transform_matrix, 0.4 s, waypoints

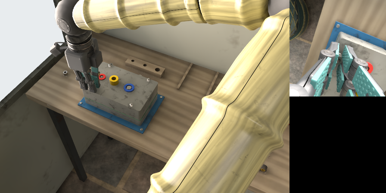R 612 -31 108, 0 0 -100, 98 -18 0, 9. Camera 116 -295 707, 62 12 -77, 20 -98 0
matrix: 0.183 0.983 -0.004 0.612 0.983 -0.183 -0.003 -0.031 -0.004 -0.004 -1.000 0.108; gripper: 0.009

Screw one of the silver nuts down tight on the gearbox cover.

matrix: 0.886 0.464 -0.010 0.612 0.463 -0.886 -0.007 -0.031 -0.012 0.002 -1.000 0.105; gripper: 0.000
